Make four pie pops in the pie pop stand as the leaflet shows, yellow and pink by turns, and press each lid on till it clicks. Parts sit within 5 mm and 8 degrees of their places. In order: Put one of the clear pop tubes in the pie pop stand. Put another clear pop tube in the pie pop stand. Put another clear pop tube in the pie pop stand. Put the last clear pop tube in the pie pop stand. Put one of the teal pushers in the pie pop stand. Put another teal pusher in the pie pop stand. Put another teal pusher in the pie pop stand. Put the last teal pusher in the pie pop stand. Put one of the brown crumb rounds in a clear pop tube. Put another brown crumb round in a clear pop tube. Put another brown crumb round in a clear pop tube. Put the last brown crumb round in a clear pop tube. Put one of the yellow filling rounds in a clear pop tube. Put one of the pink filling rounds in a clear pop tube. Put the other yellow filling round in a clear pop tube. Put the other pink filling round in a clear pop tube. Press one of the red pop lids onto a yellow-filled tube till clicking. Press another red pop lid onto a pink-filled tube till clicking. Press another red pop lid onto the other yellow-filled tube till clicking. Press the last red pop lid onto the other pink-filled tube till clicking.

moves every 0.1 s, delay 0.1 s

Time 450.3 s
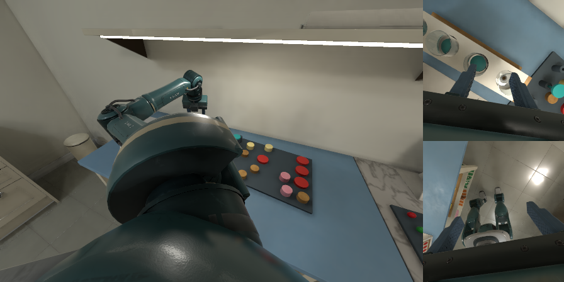C538 R579546213500600501526501403110e577504138 L487592410502594535600500493058e436554337 E575539

L556498491499512500500e522495520
L556507491500512500500
L555515491500511500500
L550525491500510500500
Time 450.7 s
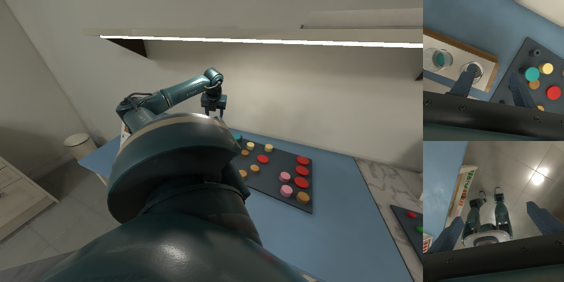C538 R579546213500600501526501403110e577504138 L510592406508594533597501476058e446551346 E575539

L547530492500510499500
L541533493500509499500e524495514
L536533494500508500500e523497512
L526526495500506500500
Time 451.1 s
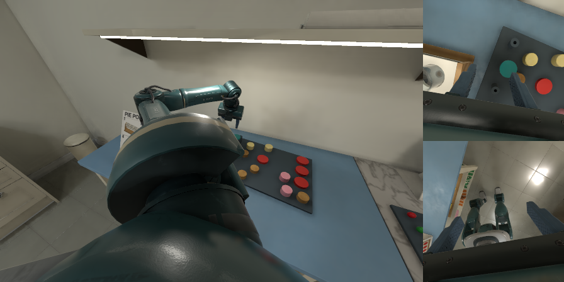C538 R579546213500600501526501403110e577504138 L529604402512594532593501464058e456548352 E575539

L516516497500504499500
L507507499
hold
L500500500
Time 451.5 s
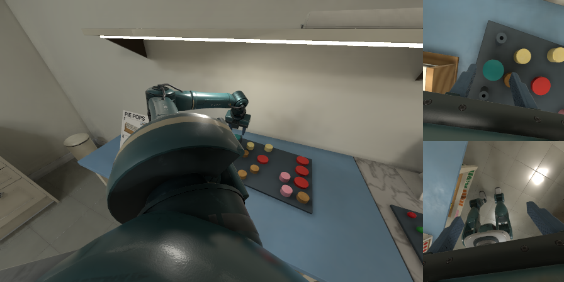C538 R579546213500600501526501403110e577504138 L535610401514594531591500459058e460547353 E575539

hold
L500501500
L501506500
L501513501
L501518501
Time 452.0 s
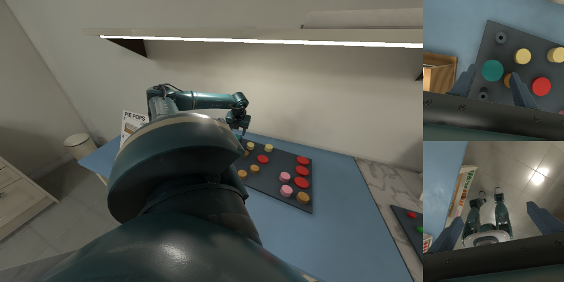C538 R579546213500600501526501403110e577504138 L536613402514594531591500459058e460547354 E575539

L500520500
L500515500
L500508500
hold
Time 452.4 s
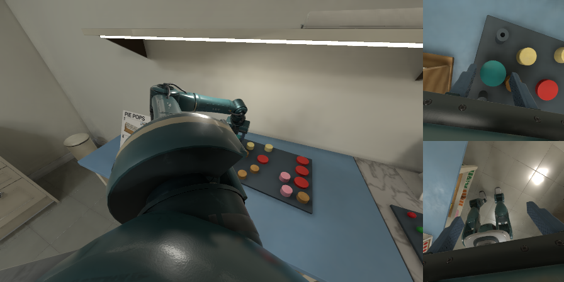C538 R579546213500600501526501403110e577504138 L536619402514594531591500460058e462546354 E575539

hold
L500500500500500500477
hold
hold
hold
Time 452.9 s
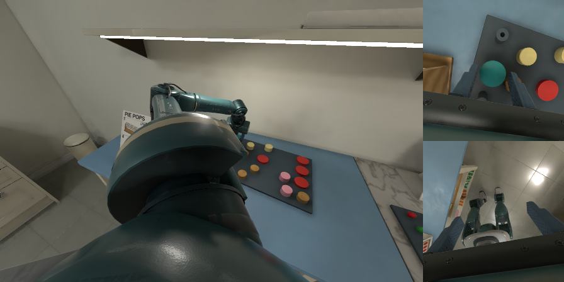C538 R579546213500600501526501403110e577504138 L536619402514594531591500460044e462546354 E575539

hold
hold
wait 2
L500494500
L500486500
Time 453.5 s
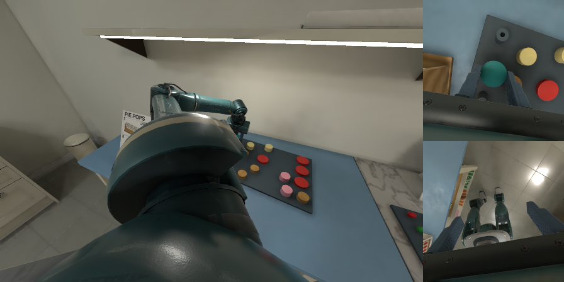C538 R579546213500600501526501403110e577504138 L536618402514594531591500460042e462546354 E575539

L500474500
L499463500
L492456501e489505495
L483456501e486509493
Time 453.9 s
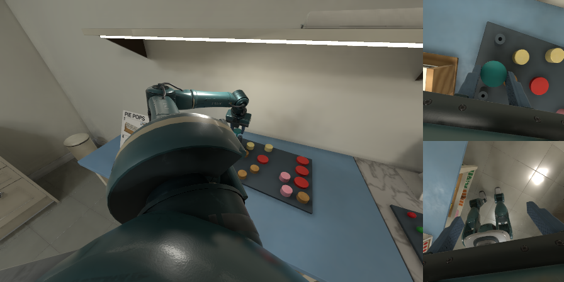C538 R579546213500600501526501403110e577504138 L534604402514594531591500459042e458547353 E575539

L473460502500498500500
L465464503500496501500
L460467503500494501500
L458468502500493500500
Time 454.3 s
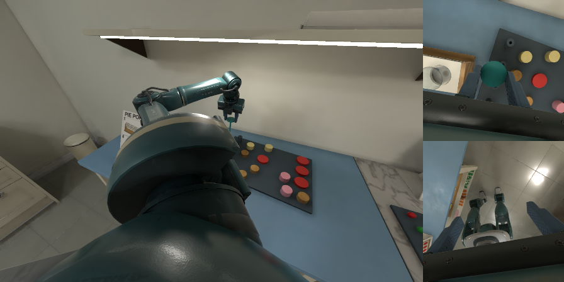C538 R579546213500600501526501403110e577504138 L519587403512594532593500465042e450551348 E575539

L456472502500492500500e482509487
L455476503499492501500
L456483503499493501500
L459490503500493501500
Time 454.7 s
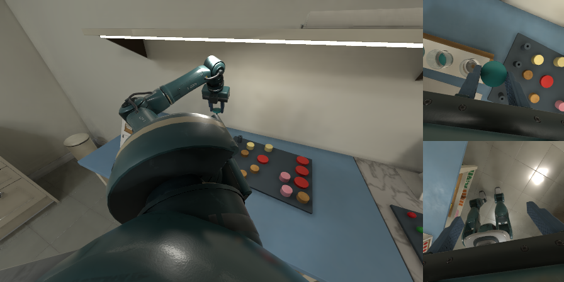C538 R579546213500600501526501403110e577504138 L503579404509594532596500473042e442553342 E575539

L469496502500495500500e487506488
L480499501500497500500
L491501501
hold
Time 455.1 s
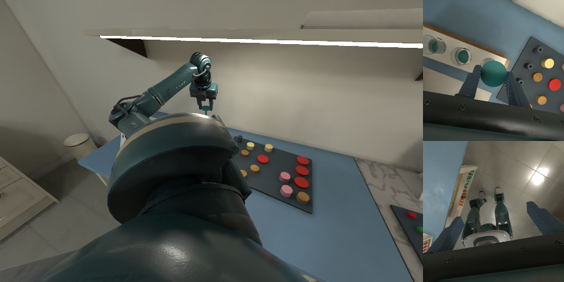C538 R579546213500600501526501403110e577504138 L493578404508594533598500478042e438555339 E575539

hold
hold
L498505500
L497513500
L496524499
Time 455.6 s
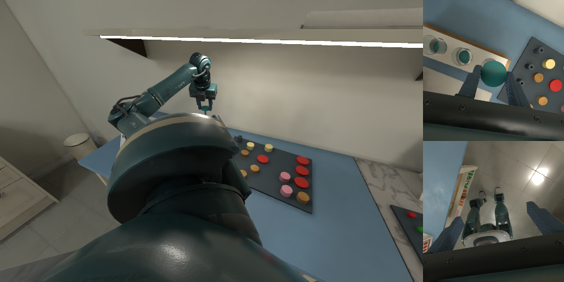C538 R579546213500600501526501403110e577504138 L493579405507594533598500478042e437555338 E575539

L498532499e494509492
L499536500
L500536500
L499531500
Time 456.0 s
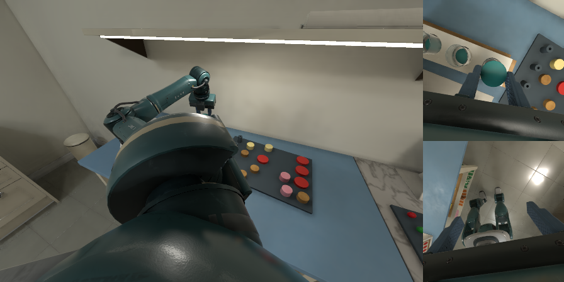C538 R579546213500600501526501403110e577504138 L492594404507594533598500478042e435557335 E575539

L500524499e498506496
L500515499
L500507500500500500516
hold
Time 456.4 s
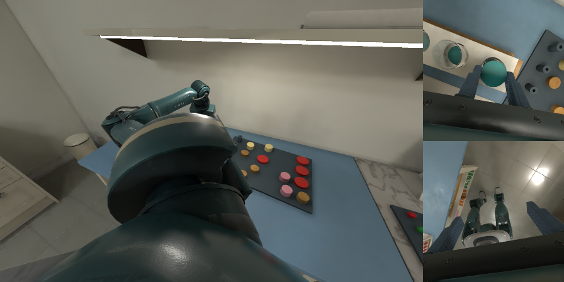C538 R579546213500600501526501403110e577504138 L492601404507594533598500478043e434559334 E575539

hold
L500500500
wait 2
L501494500
L503487498
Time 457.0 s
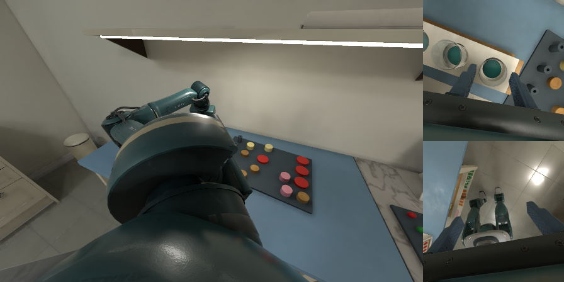C538 R579546213500600501526501403110e577504138 L492601404507594533598500479058e434559334 E575539

L510477493
L519471487e506497507
L529469481500502500500
L536472477500505500500
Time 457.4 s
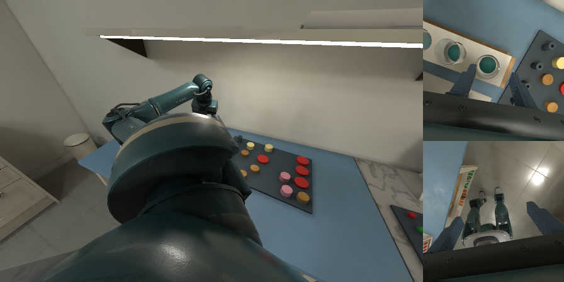C538 R579546213500600501526501403110e577504138 L498592400507594533598500478058e437557337 E575539

L540481474499507500500
L542489472499507500500e518496516
L542501472499507500500
L542511472499507500500
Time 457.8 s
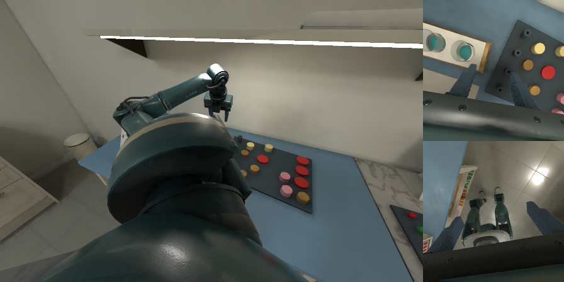C538 R579546213500600501526501403110e577504138 L514584389510594532595500469058e443554343 E575539

L540522473499507500500
L538528474499507500500
L535532476499507500500
L533535478499506500500e519496512
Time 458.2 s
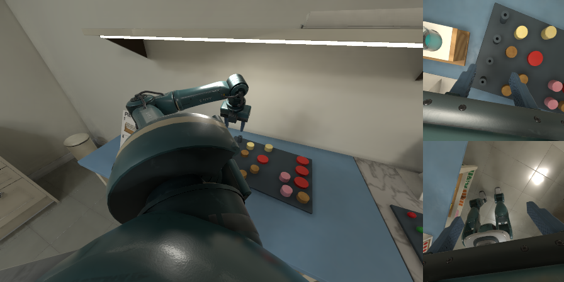C538 R579546213500600501526501403110e577504138 L530594378512595529592501460058e451550349 E575539

L531538479499506499500
L530538480499506499500
L528540480499506500500
L527540481499505500500
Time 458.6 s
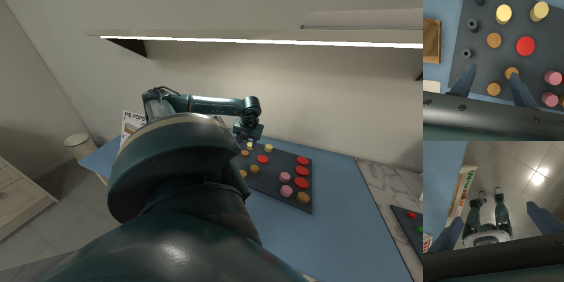C538 R579546213500600501526501403110e577504138 L543610369514595527588501453058e462547354 E575539

L525539482499505500500
L522535484499504499500
L516526488500503499500
L510516492500502500500
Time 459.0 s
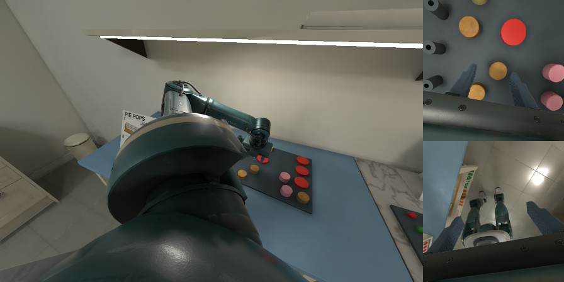C538 R579546213500600501526501403110e577504138 L553625362516595526585500448058e476545358 E575539

L505507497
L502502499
hold
hold
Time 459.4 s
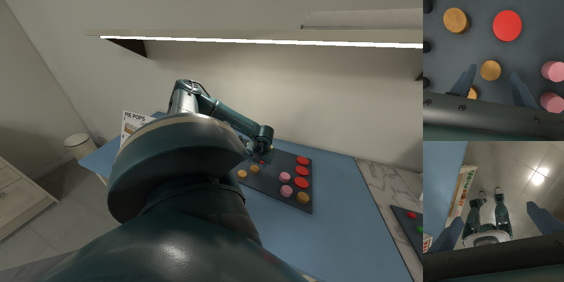C538 R579546213500600501526501403110e577504138 L555628361516595526585501447058e478545359 E575539

L499506501500500500497
L498514501500500500496
L497522501
L498525501500500500497
L499519500
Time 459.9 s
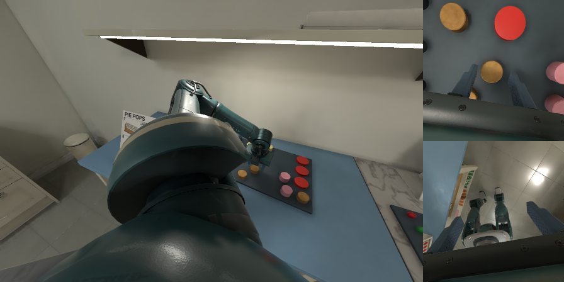C538 R579546213500600501526501403110e577504138 L554634361515595526585501447050e481545359 E575539

L501509500500500499497
hold
L500500500500500500497
hold
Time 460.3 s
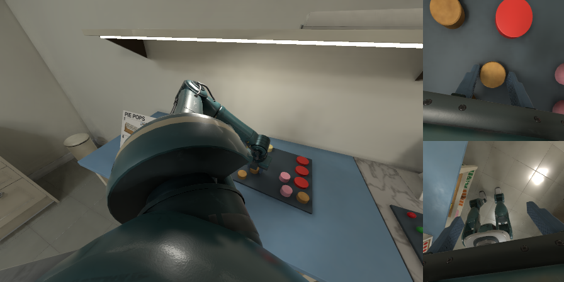C538 R579546213500600501526501403110e577504138 L554638361516595526585500447045e483545359 E575539

L500500500500500500497
hold
L500500500500500500497
hold
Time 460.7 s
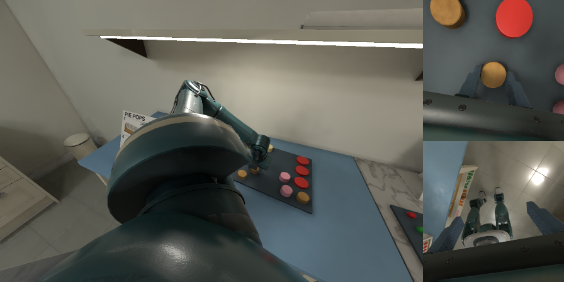C538 R579546213500600501526501403110e577504138 L554638361516595526585500447040e483545359 E575539

hold
L500500500500500500497
hold
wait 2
L500500500500500500497
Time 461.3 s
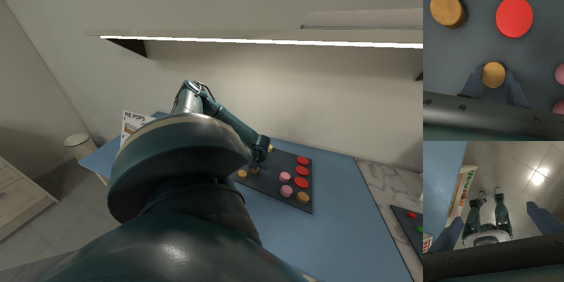C538 R579546213500600501526501403110e577504138 L554638361516595526585500447036e483545359 E575539

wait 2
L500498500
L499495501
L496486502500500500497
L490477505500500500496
